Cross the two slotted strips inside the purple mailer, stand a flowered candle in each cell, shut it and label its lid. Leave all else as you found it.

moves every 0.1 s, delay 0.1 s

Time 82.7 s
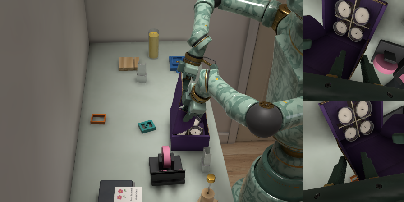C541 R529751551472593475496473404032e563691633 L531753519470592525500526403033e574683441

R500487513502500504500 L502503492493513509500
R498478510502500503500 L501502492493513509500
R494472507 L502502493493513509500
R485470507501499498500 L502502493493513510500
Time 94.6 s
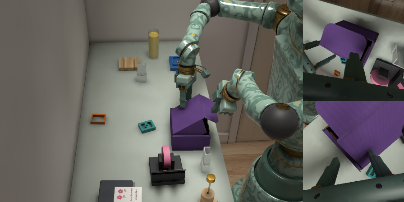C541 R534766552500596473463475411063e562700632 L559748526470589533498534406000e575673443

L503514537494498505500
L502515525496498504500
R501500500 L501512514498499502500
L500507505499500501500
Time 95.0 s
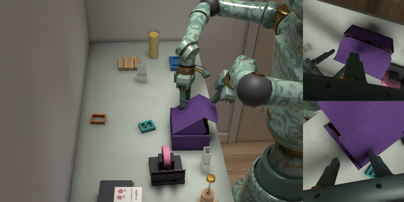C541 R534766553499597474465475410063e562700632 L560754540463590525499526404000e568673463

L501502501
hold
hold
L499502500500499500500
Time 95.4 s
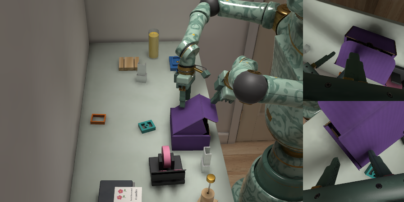C541 R534766553499597474465476410063e562700632 L560755541463590524498526403000e568673464

L498506501
L496511501500499500500
L494514500
L491513500
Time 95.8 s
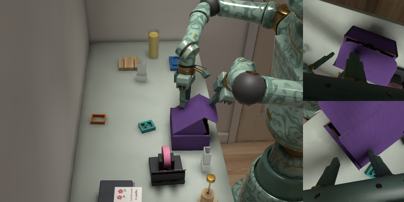C541 R534766553499597474465476410063e562700632 L558758541462590524500526403000e566677464

L490512500
R501500500 L492509500
L494506500
L496503500
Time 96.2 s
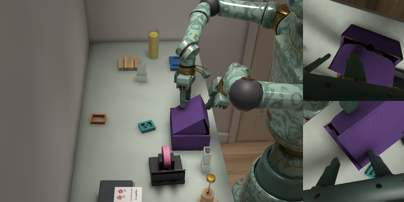C541 R534766552499597474465476410063e562700632 L555763541463590524500526403000e566681464

hold
hold
hold
R501501500 L500501500500499500500
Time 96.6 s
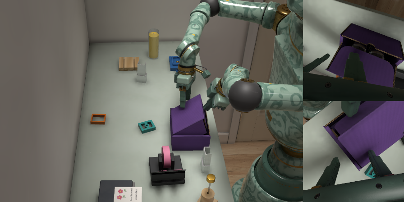C541 R534766552499597474465476410063e562700632 L554764541463590524500526403000e566681464

R502502500 L499504500
R503503500 L499508499
R504505500 L501510499
R505506500 L503511500e498506502
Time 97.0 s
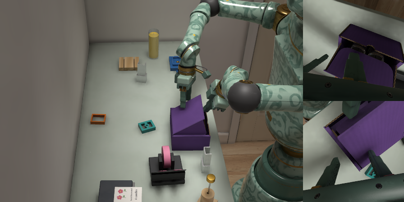C541 R534767552499597474465475410063e562700632 L554767541463590524501526403000e565684464

R505506500 L504511500e498506503
R505506500 L504511500e498508502
R505507500 L504510500e498508501
R505506500 L506507500500500499500e499505502
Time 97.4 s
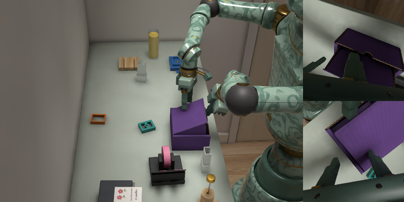C541 R536769552499597474465475410063e563702633 L555772541462590524501526403000e564687466

R504506500 L509503500500500497500
R504505500 L512497500500500493500
R503504500 L514493500500500490500
R502503500 L513492500500500491500
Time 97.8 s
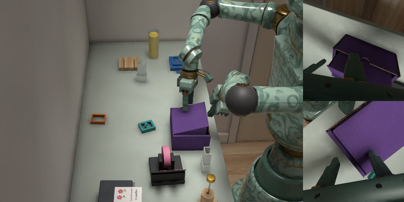C541 R537771552499597474465475410063e563702633 L559772541469592524503526403000e564687466

L510493501501500494500
L505495500500500497500
R502501500 L502498500
hold
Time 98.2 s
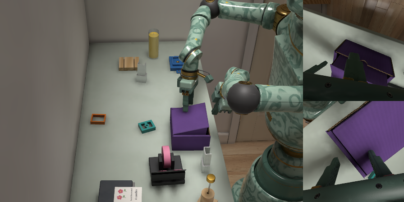C541 R537772552499597474465475410063e563703633 L563769541477594524505525403000e565684464

hold
R502502500
R502503500
R502504500
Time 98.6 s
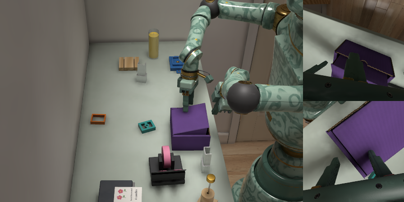C541 R537772552499597474465475410063e563703633 L563769541477594524505525403000e565684465

R502506500
R503507500
R502507500
R502507500
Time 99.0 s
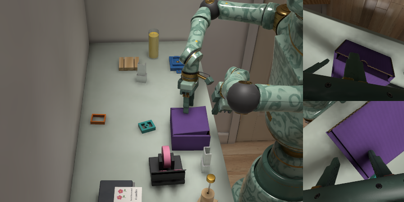C541 R538774552499597474465475410063e563704633 L563769541477594524505525403000e565684465

R502507500
R502506500
R502504500
hold
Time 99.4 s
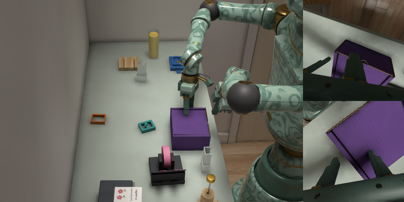C541 R538776552499597474465475410063e563705633 L563769541477594524505525403000e565684465

hold
R501498500 L499495496499502501500
R502493501 L498489490497505502500
R501483504501500500500 L497481480494508503500
R502475509503500501500 L495475471492512504500
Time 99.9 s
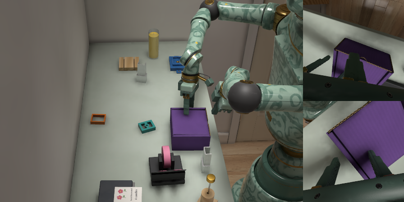C541 R538774553499597474465476410063e563703633 L562766538476595522499522403000e567679461

R503472521506500502500 L491475463491514505500
R505472534508501503500 L489478458490515505540
R506477545509501504500 L488481456490515506540
R507483552510501505500 L487484455489515506533
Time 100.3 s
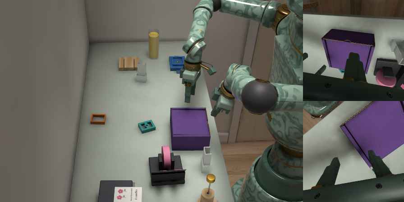C541 R539764562496598481465481408063e566695639 L558757524473595516480510403009e573672451

R507488555510501505500 L485486454489515506500
R507491555510501505500 L484487454489514506500
R507493554510502504500 L483489454490514506500
R507494550509502504500 L481490453489515505500
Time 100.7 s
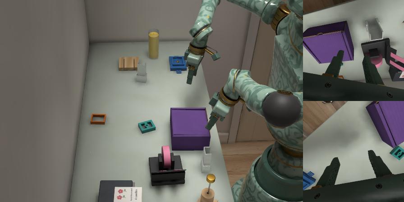C541 R542758585488599495464491407063e576688653 L552750504467594508458493409042e583669435

R505496538507501503500 L480492454489515506500
R503498524505500502500 L479494454489515506500
R502500512 L477496455490515506500e525510476
L475497456490514506500
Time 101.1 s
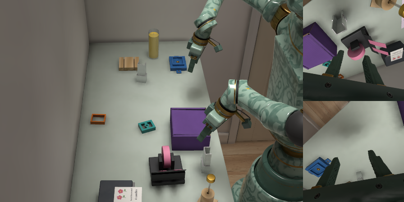C541 R545756601484599505463499407063e586687661 L543747484460592503440476424042e595673421

L473499458489514506500
L472501460489515506500e514519486
L470504462490515506500e511521488
L467507464490515506500e506518492
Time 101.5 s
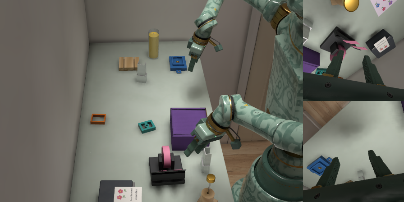C541 R545756602484598506463499407063e587687662 L531747466453588499427460444042e603679413

L464510469490515506500
L463514474490515507500
L461517480490515507500
L460520486490514506500
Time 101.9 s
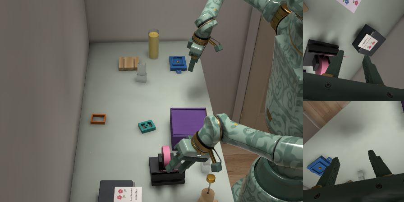C541 R545756602484598506463499407063e587687662 L514753451444583499421446471042e601688412

L461522493490514506500
L464522498491514506500
L473517501494510505500e482507513
L483511503496506504500
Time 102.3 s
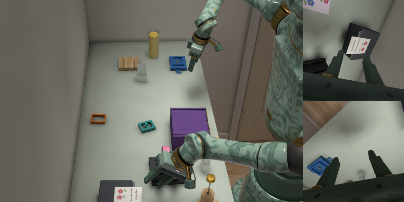C541 R545756602484598506463500407063e587687662 L499761447438579499422438494042e594692417

L493505503498503502500
hold
L500499501
hold
L500500501
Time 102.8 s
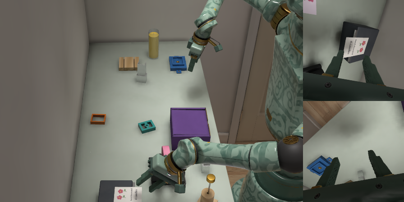C541 R545756602484598506463500407063e587687662 L495764448436577500423436500042e590693420

L499505501
L498510500
L495516500
L492518500
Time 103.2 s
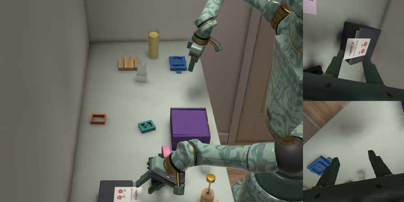C541 R545756602484598506463500407063e587687662 L493769448436577500423436500042e588695421

L491517500
L490512500
L492507499
L496504500
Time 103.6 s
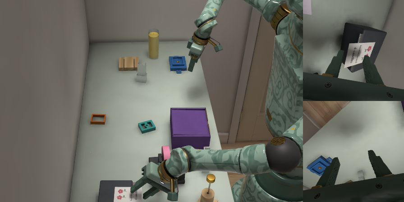C541 R545756602484598506463500407063e587687662 L489775448436577501423436500042e584699425

hold
hold
hold
L500499500500499500478
hold
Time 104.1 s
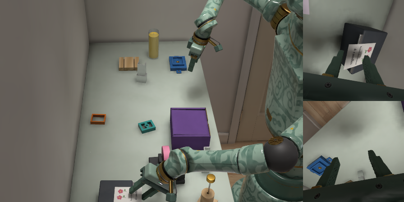C541 R545756602484598506463500407063e587687662 L489775448436577500423436500042e584699425

hold
hold
L501499500
L501497500
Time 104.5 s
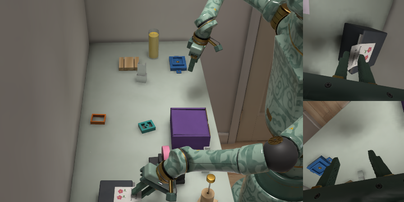C541 R545756602484598506463500407063e587687662 L489775448436577500423436500020e584699425

L501494500
L500494500
L500495500
hold
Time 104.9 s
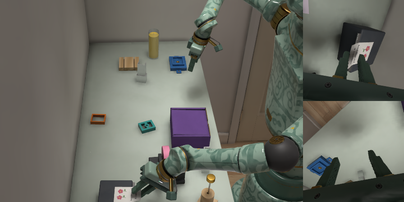C541 R545756602484598506463500407063e587687662 L489773448436577500423436500020e584698425

hold
L501500500500500500480
hold
hold
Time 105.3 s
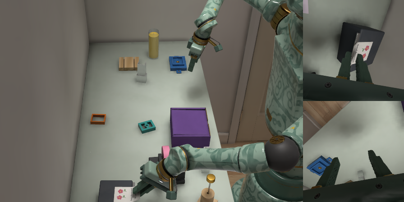C541 R545756602484598506463500407063e587687662 L489773448436576500424436500000e584698425

hold
hold
hold
L503499500
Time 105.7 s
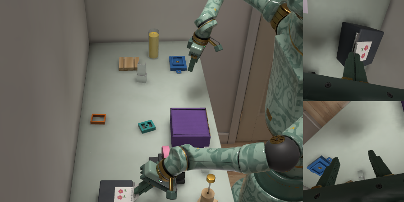C541 R545756602484598506463500407063e587687662 L489772448435576500424435500000e585698425

L505496500
L509491500
L511486500
L512481501
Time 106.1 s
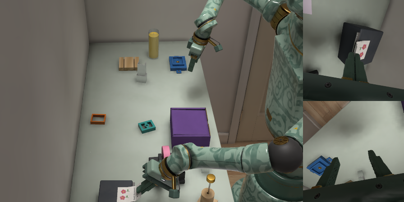C541 R545756602484598506463500407063e587687662 L492769448436577500423436500000e587696422

L513477500
L511471500
L509467500e511482493
L507461502
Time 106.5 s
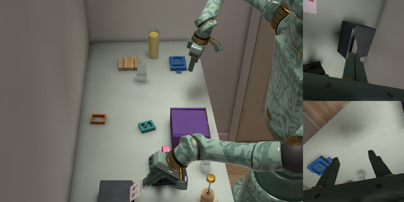C541 R545756602484598506463500407063e587687662 L496759448436576500424436500000e592692418

L507456505
L508453511
L511453519
L515459529e502477505
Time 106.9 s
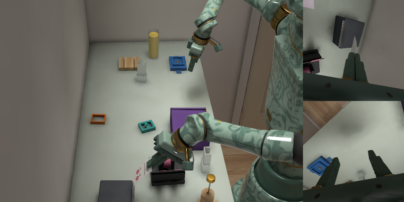C541 R545756602484598506463500407063e587687662 L500737453436576500424436500000e597681416

L519468537
L522478543
L524486547
L524494550
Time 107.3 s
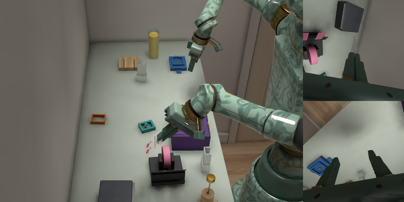C541 R545756602484598506463500407063e587687662 L509726471435576500424435500000e595673420

L525501550
L525505550e482483525
L525508549e480483530
L525511548
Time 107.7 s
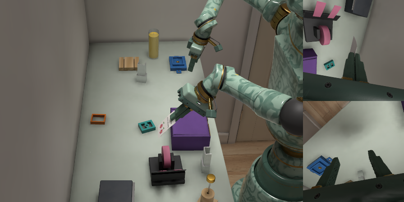C541 R545756602484598506463500407063e587687662 L519727490435576499424435500000e590668428

L525515548
L524517548
L524519547
L524522545
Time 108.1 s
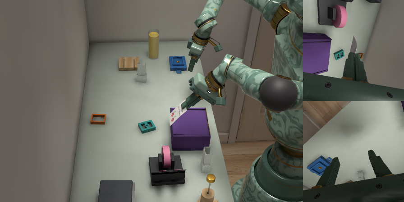C541 R545756602484598506463500407063e587687662 L531735513436576499424436500000e578662449

L522525543500500500500
L520529539
L517531533
L512526522
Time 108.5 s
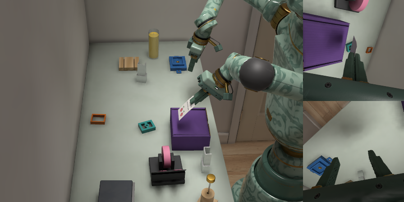C541 R545756602484598506463500407063e587687662 L539746529435576499424435500000e571664466

L507517512
L504508505
hold
L500500500
